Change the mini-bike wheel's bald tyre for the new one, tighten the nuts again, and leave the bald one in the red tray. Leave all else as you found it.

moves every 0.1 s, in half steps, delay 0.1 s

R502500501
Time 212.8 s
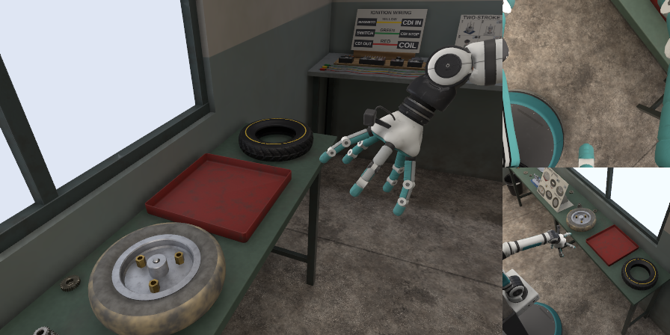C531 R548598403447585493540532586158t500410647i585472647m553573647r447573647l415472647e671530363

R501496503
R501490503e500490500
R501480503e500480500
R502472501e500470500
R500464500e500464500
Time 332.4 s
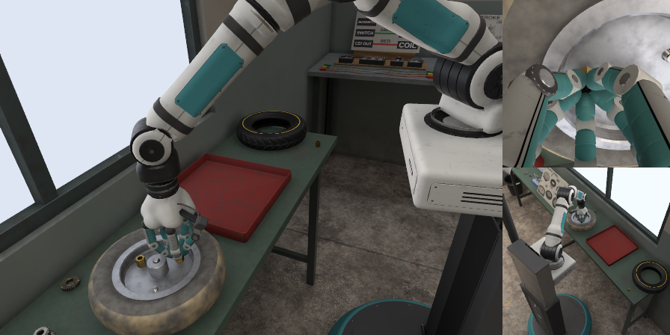C531 R450626388500600500400500497008t500487647i512496647m507510647r493509647l489495647e530502405

R504508500500392500500
R504508501501390498500t500501499l500503500
R504508501500390500500i498501499
R504508501500392500500t500501499i498501499
R506508502500392500500t500502499m498499500l500502499
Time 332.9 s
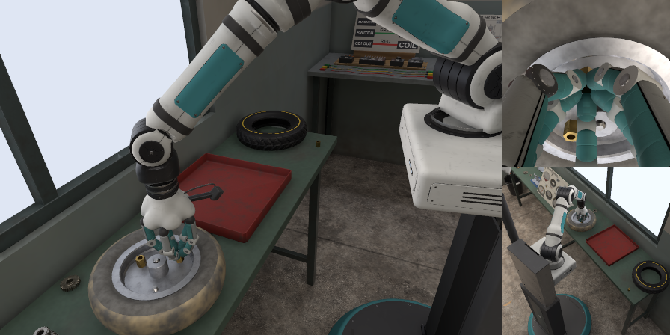C531 R450626388500600500448500415008t500487647i512496647m508510646r493510646l488496647e530502405

R504508501501390498500i498501499r501500500
R504508501501390498500
R504508501500392500500
R504508501500392500500
R504508501500392500500i497500499m499498499
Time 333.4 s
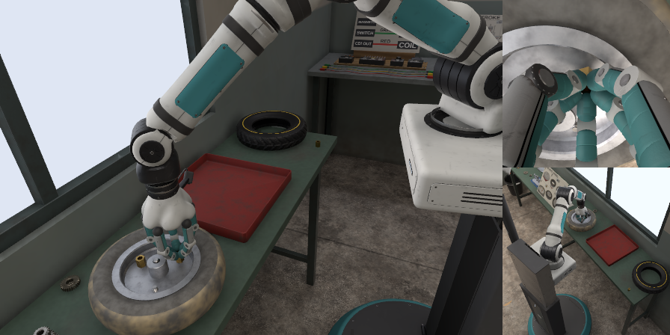C531 R450626388500600500543501410008t500488646i512497647m507510647r493510647l488497647e530502405

R504508501500390500500t500501500l501501499
R503508503500390500500l502501499
R503508503500394500500
R504500501500428500500
R504490501
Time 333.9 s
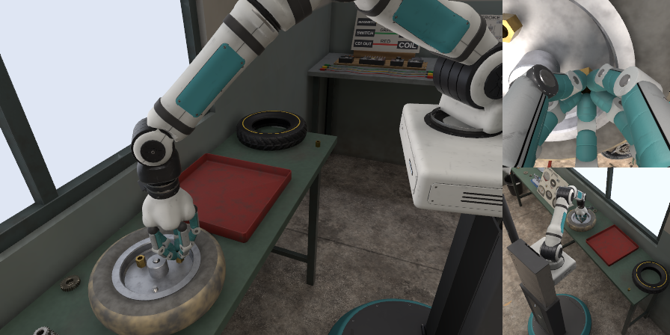C531 R450626388499600500599501486008t500488647i512497647m507510647r493510647l488497647e530501405

R504488501500528500500l502500500
R504490501500576500500i499500499m500499499r500499499l501499500
R504494501500600500500t500499500r500499500
R501496503499606502500t500499500i500500499
R501498503499608502500t500500499i499500500
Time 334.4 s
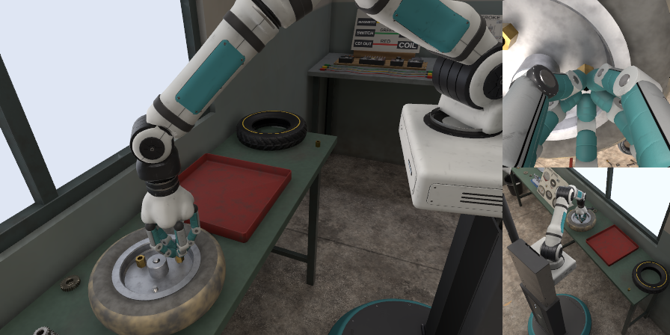C531 R451625388500600500589500454009t500488647i512496647m507510647r493510647l488496647e531500405

R502498501500608500500t500501500
R502498501500608500500i499500500
R502498501500608500500
R504498501500608500500
R504498501500606500500
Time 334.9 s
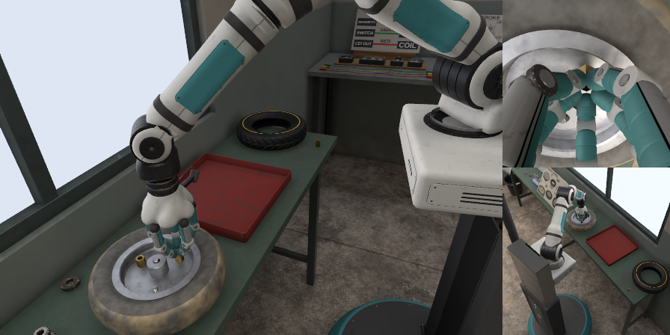C531 R451625388500600500510500400009t500488647i512496647m507510647r493510647l488496647e531500405

R502498501500606500500
R502498501500608500500
R501498503500608500500
R503498503500608500500
R504498501500608500500
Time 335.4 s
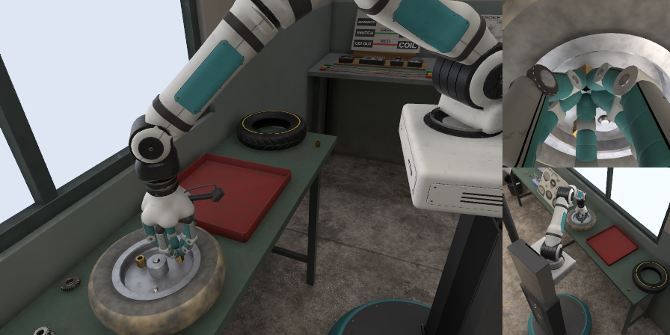C531 R450625388500600500422501437009t500488647i512496647m507510647r493510647l488496647e530501405

R504498501500606500500
R502498501500606500500
R502498501500608500500
R504498501500608500500
R504498501499608502500
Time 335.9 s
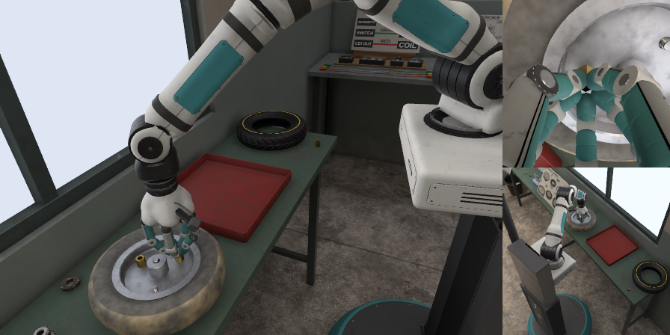C531 R450625388501600500405501531009t500488647i512496647m507510647r493510647l488496647e530501405

R501498503499606502500
R502498501500606500500
R502498501500608500500
R502498501500608500500
R504496501500606500500
